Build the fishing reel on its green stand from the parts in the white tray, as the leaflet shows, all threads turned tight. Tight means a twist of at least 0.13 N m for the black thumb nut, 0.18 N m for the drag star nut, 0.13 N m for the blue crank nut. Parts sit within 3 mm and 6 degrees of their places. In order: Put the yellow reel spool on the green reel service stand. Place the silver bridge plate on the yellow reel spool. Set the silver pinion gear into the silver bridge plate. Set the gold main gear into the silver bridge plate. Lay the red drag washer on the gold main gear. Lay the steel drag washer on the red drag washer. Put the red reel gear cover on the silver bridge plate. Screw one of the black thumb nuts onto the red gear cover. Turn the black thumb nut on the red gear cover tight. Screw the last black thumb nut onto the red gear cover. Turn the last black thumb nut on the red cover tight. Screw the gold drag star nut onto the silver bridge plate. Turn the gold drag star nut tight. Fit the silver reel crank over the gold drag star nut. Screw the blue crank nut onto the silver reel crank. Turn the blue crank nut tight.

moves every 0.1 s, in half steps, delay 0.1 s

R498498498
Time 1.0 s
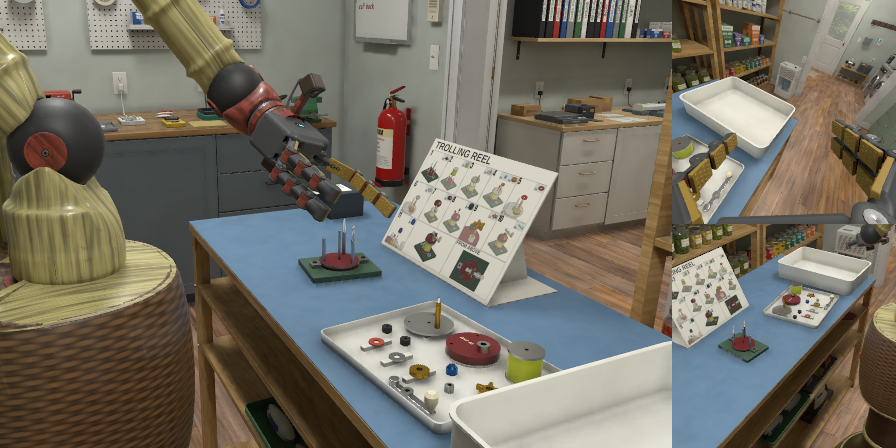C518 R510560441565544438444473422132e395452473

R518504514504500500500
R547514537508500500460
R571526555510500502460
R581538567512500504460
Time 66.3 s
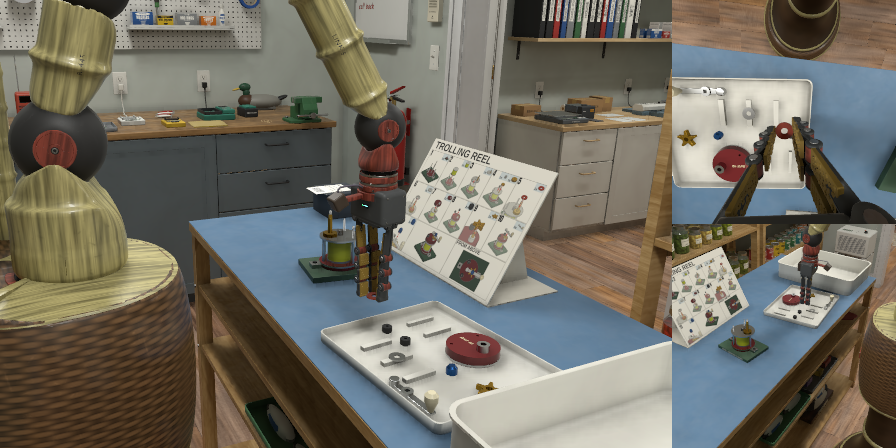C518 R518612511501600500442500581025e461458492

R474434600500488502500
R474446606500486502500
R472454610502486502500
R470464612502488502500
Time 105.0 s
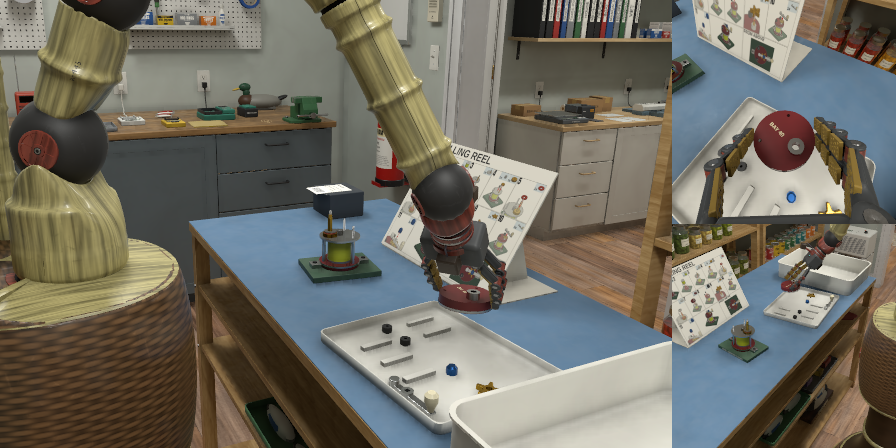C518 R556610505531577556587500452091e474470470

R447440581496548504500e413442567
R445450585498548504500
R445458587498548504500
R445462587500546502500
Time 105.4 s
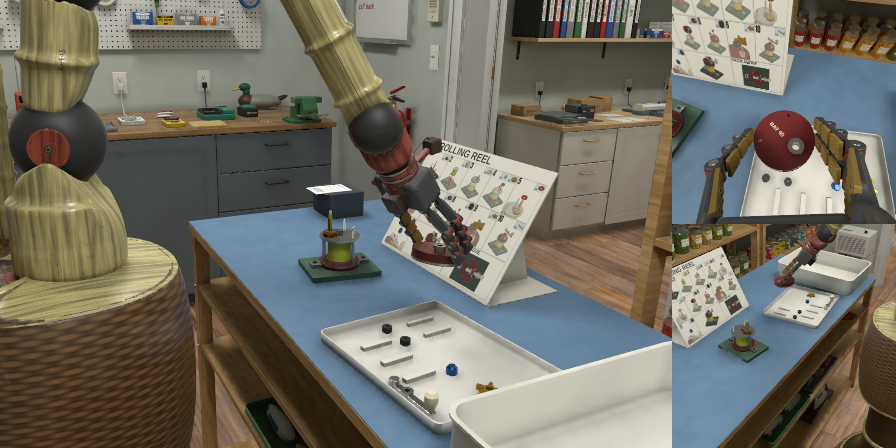C518 R545597523546581537563500422091e452456484

R447472577500540500500
R453480565502534500500
R459482559502532500500
R457484569502536498500
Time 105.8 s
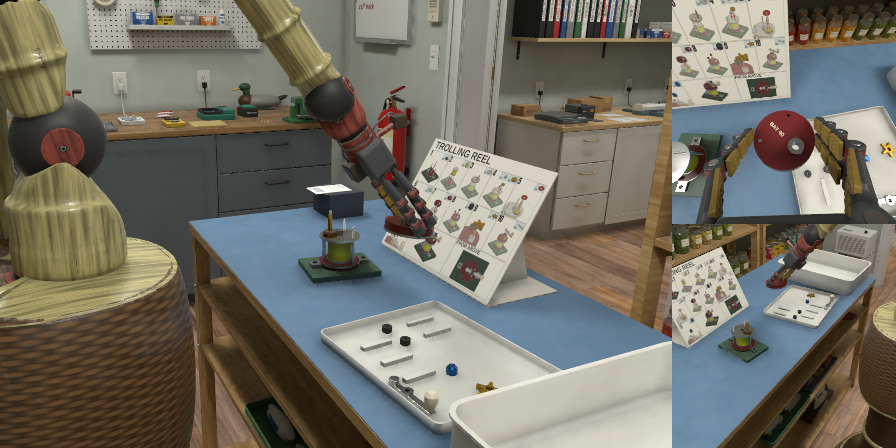C518 R534591540555581520535499406091e432460490

R451486585502544496500e477534542
R444490595502548494500
R442494597500548492500
R444504595500550490500
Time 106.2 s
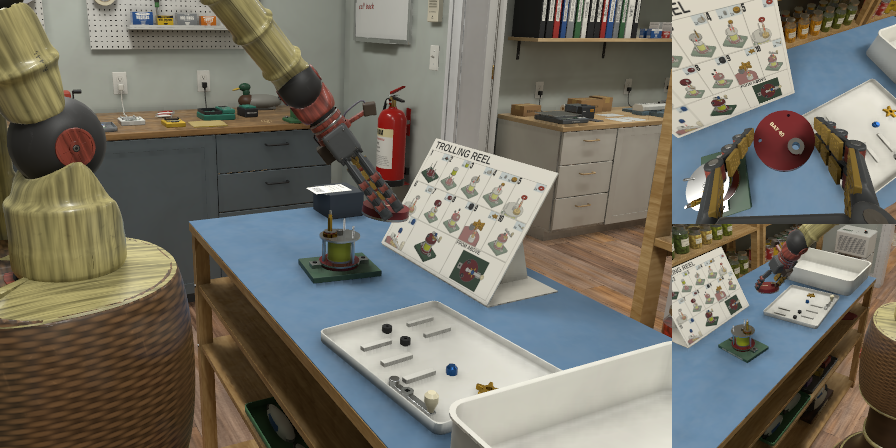C518 R524588557561579502504499400091e425468497

R446510593500548490500
R459518573500540492500
R475524550500530494500
R490520522500518496500
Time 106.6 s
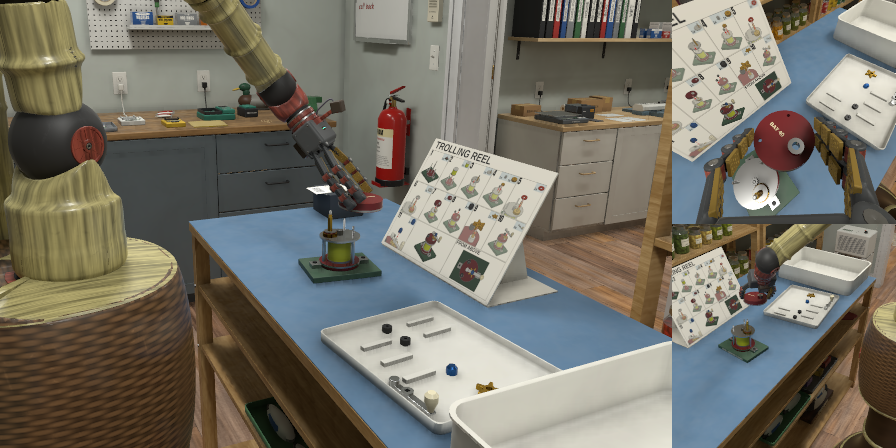C518 R513591578563574478469499405091e428477518

R498510504500508498500
R500504496
hold
R500496498500500500500
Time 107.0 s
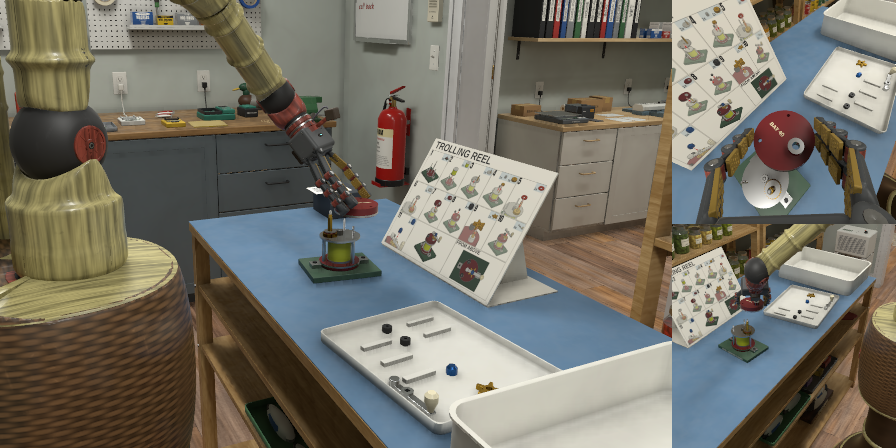C518 R512595581563573472460499408091e429481524

hold
hold
R492498512
R479498530
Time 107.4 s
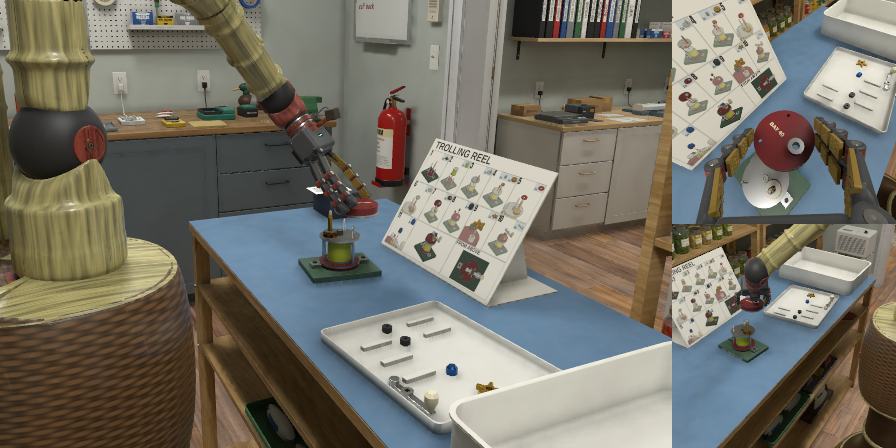C518 R512595581562573472460499408091e429482525

R471498546500502498500
R467500553
R471500544
R480496530
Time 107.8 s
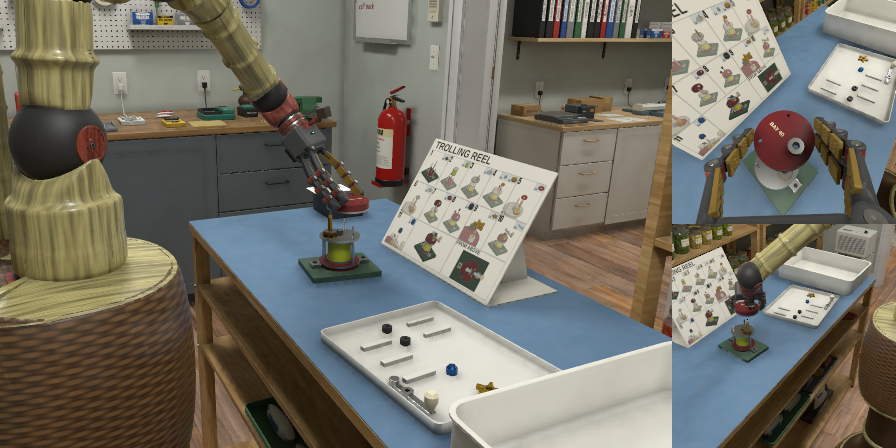C518 R507595591563572471459499409091e428484531

R488496516
R494496508
R496508502
R498520500
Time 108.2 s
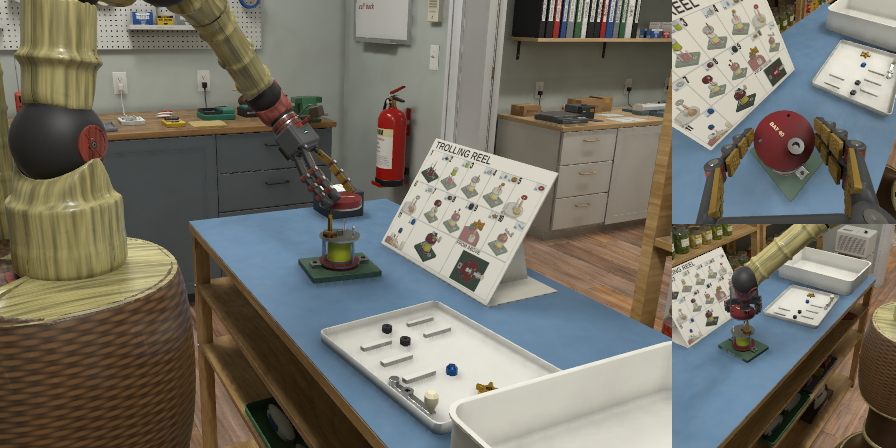C518 R504595596563572472459500409091e427486534

R500522498
R500514498
R498506496
R498500496
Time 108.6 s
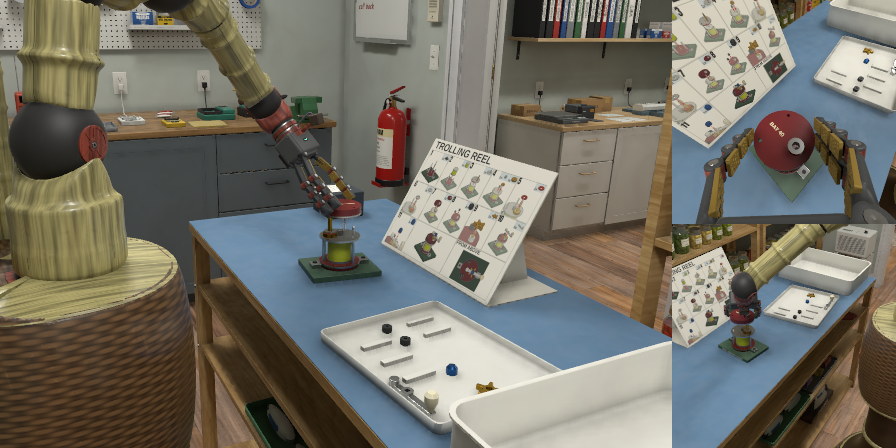C518 R503600596563572472459500409091e428488536

R500498496
hold
hold
hold
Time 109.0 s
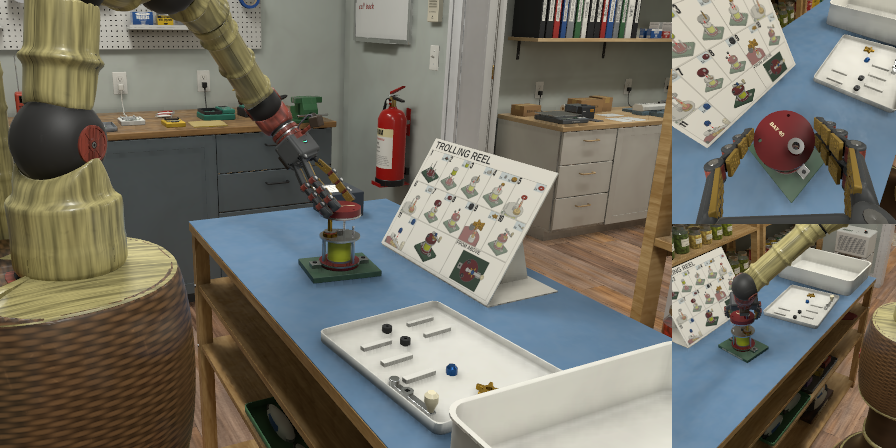C518 R503601596563572472459500409091e428488536

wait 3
R500496492
hold
R500496494
hold
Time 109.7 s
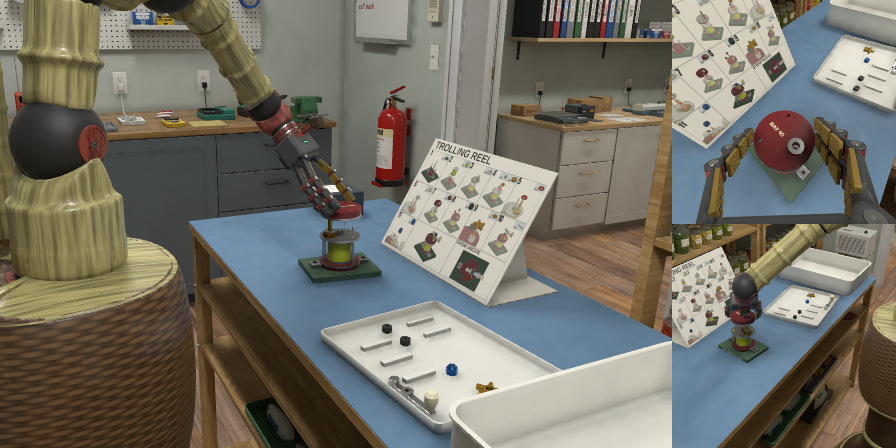C518 R504601596563573472459500409091e428488536

hold
R500502498
R498508498
R498508496
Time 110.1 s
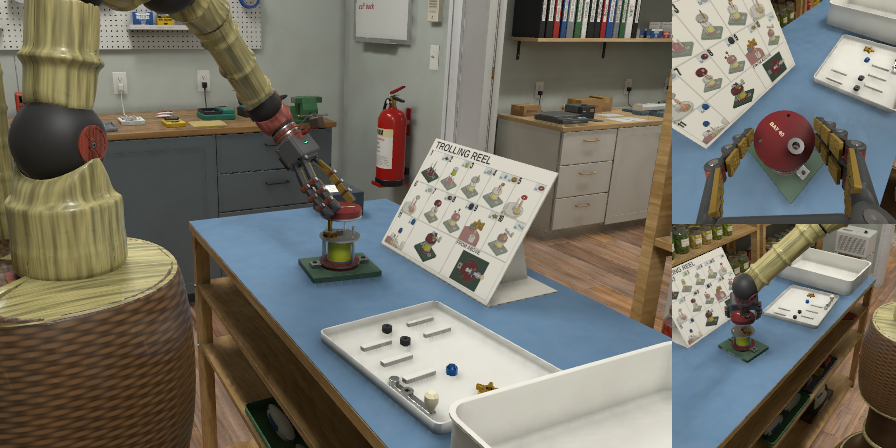C518 R504601596563573472459500409091e428488536

R498504498
R500502498
R500504496
R500504496
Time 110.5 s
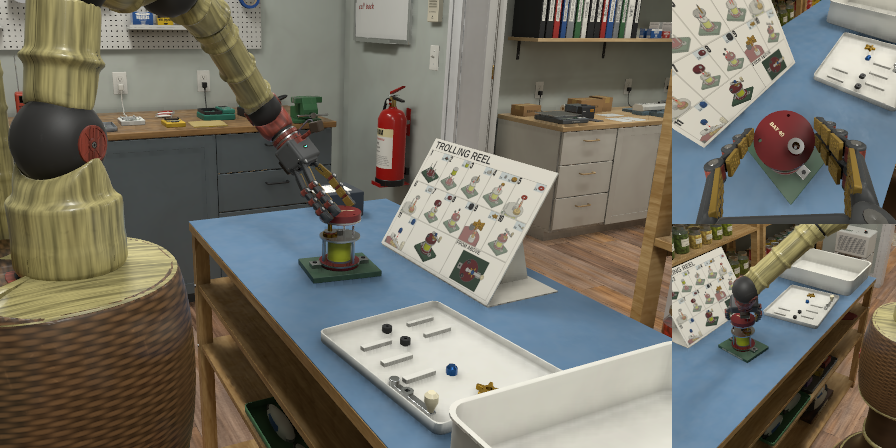C518 R504603596563572472459500409091e428490537

R498504498e504514506
Re500514502
hold
R500492498
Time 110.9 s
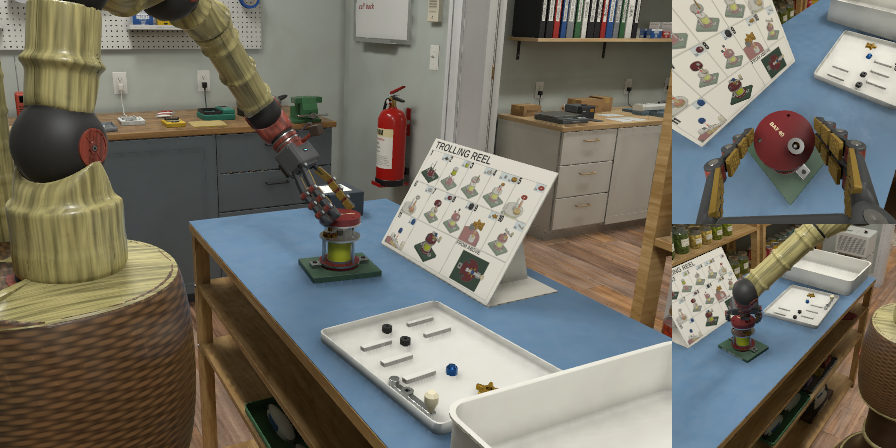C518 R503605595563572472459500409091e428491537

hold
hold
R500500498
R500504498
R500504496
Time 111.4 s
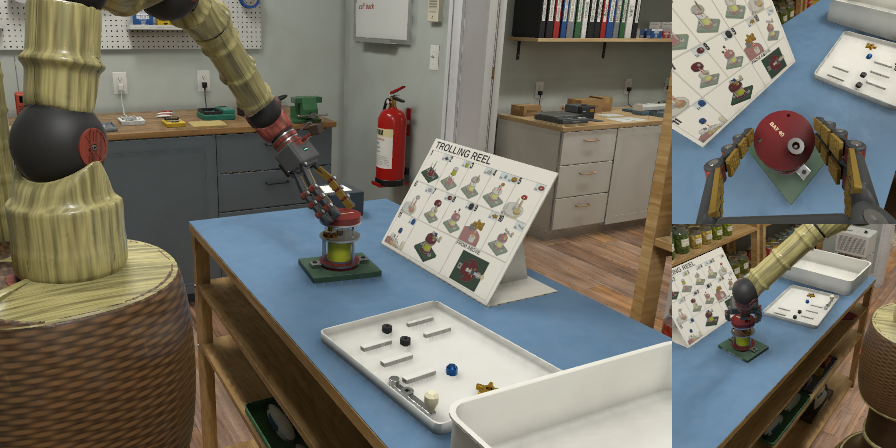C518 R504605596563573472459500409091e428491537

R500502496
hold
hold
hold
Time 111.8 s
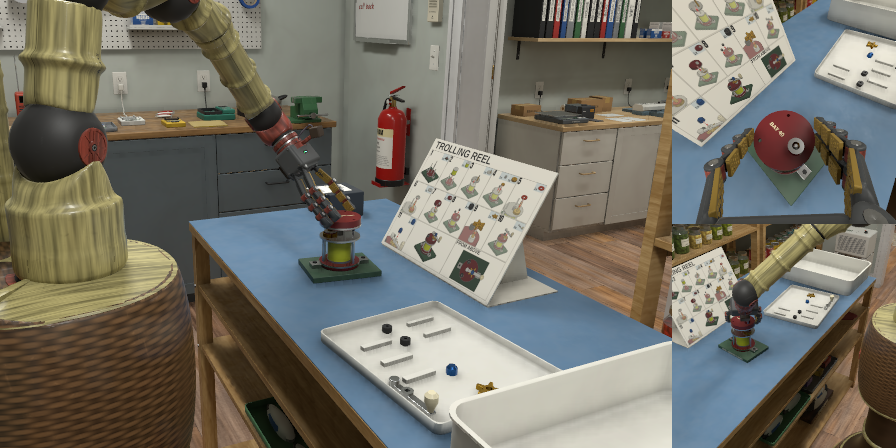C518 R504606596563573472459500409091e428492537

R498502496
R498506498
R500506498
R500504498
R500504496
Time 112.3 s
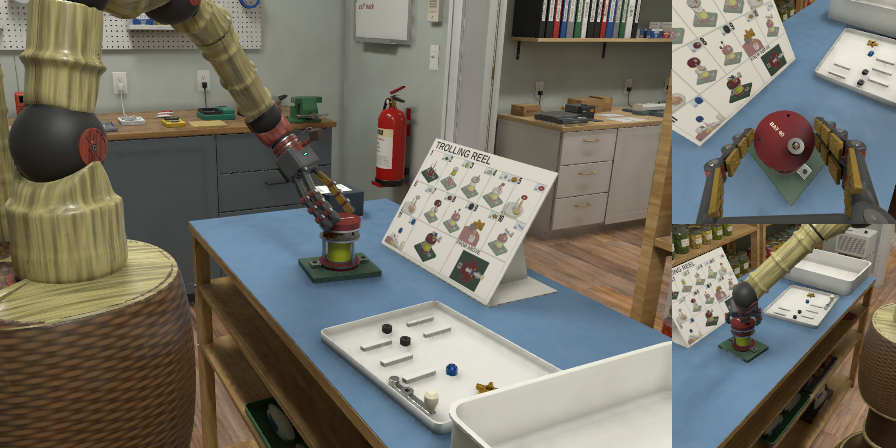C518 R504608596563572472459500409091e429493538

R500506496
R500504496
R500502496
hold
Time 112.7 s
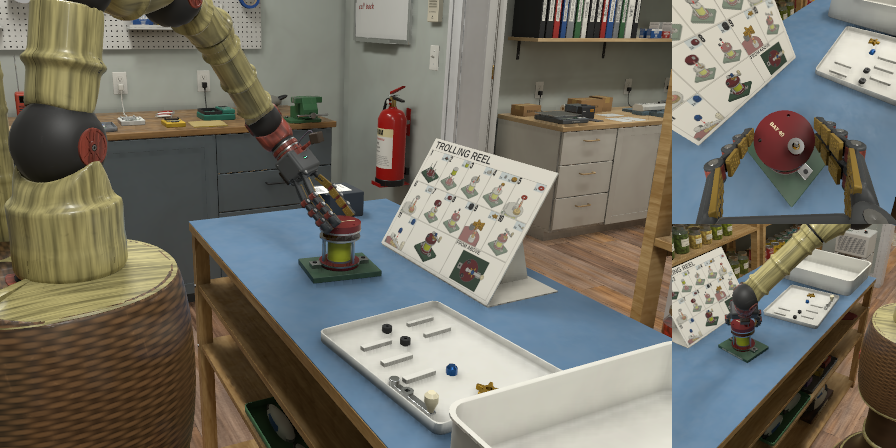C518 R504609596563572472459500409091e429494538

hold
R498502496
hold
R498500496500498502500
R500496496500494500500
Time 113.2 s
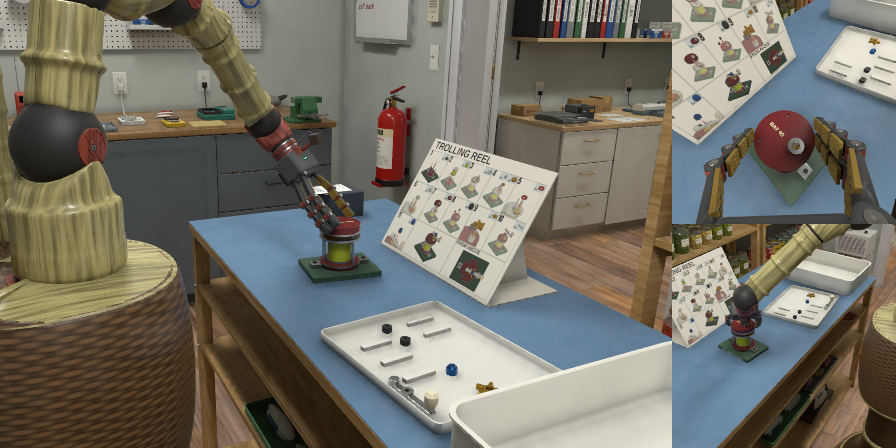C518 R503610596563572472459500409091e429494539

hold
R500494496
R500494496500504500500
R500496496500506500500
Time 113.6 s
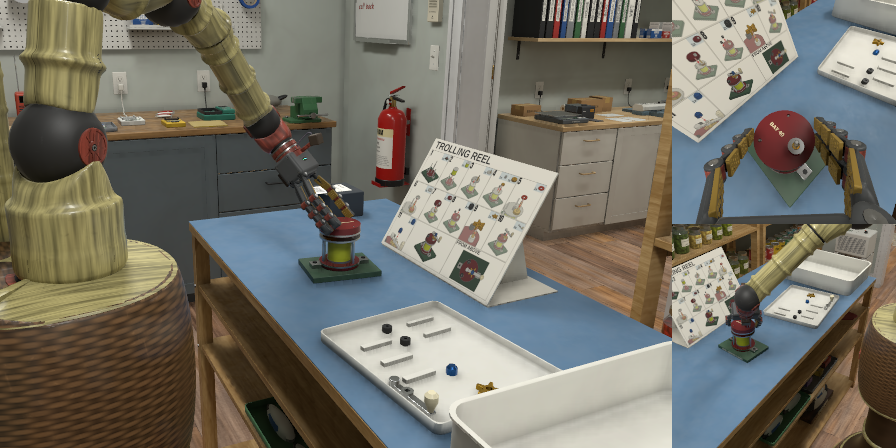C518 R503610596564572473462500408091e429493538

R500496496500508500500
R500496496500506500500
R500496496500500500500
R500498496500496500500
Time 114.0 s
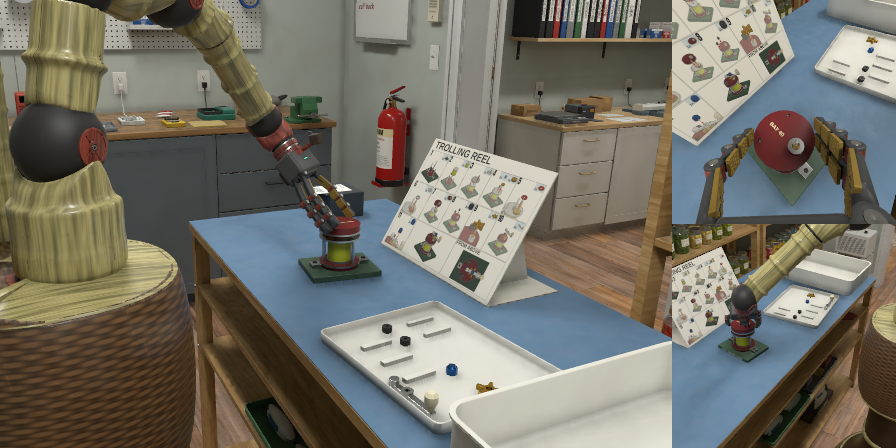C518 R503610596562573471458499409091e429494539

hold
hold
hold
R500502496
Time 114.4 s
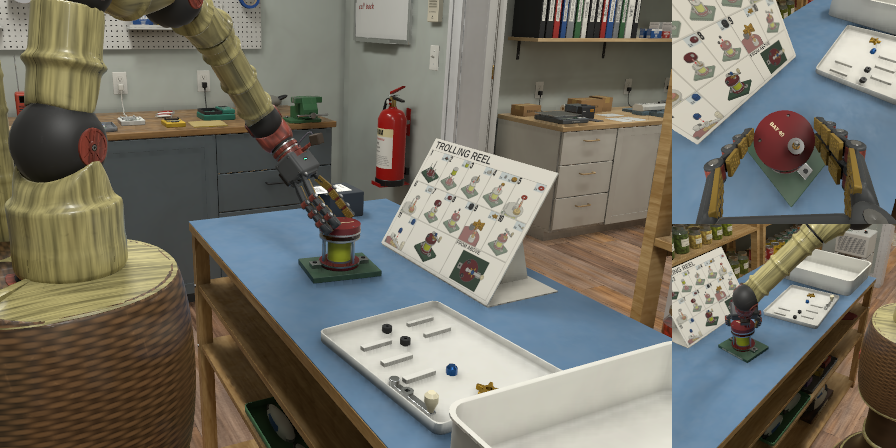C518 R504610596563573472460499409091e429494539

R500508496
R500508496
R500504496
hold
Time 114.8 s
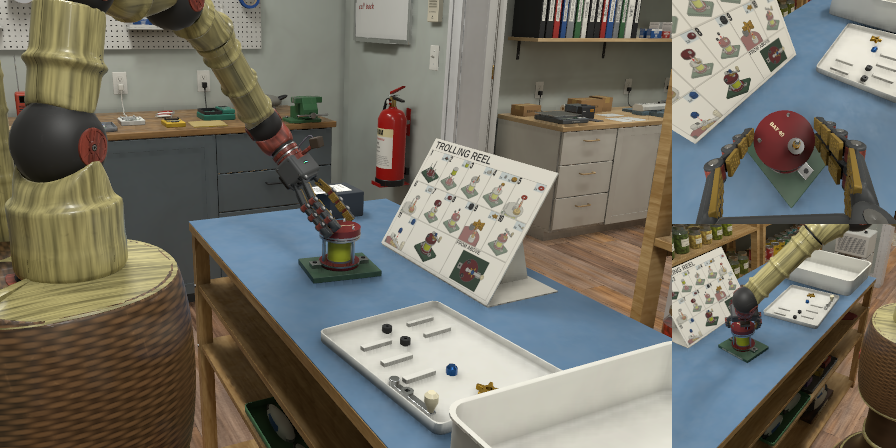C518 R504612596563573472460499408091e429495539

hold
hold
R500498496502500500512
hold
hold
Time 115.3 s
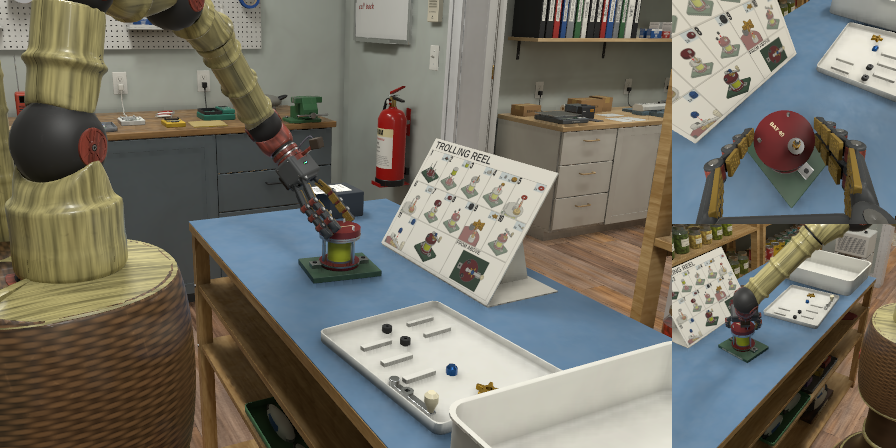C518 R504612596563573472460500408091e429495539

hold
hold
hold
hold
hold
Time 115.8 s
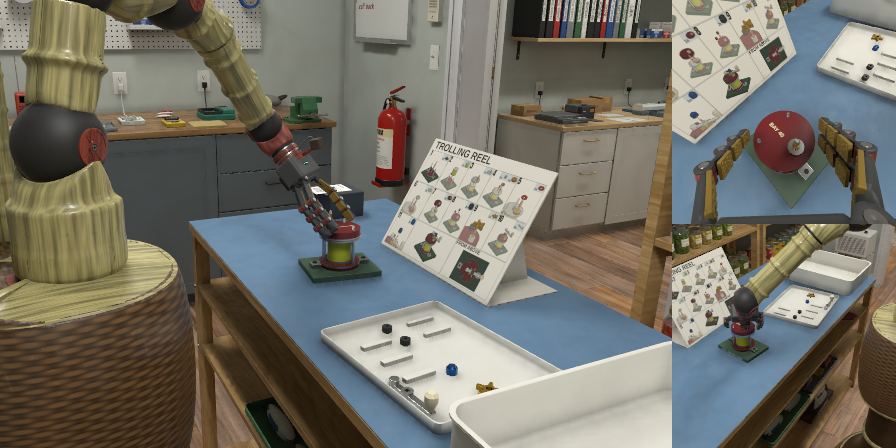C518 R504613596563573472460500408103e429495539

R498474496
R498450496
R500424498
R500414494500498500500
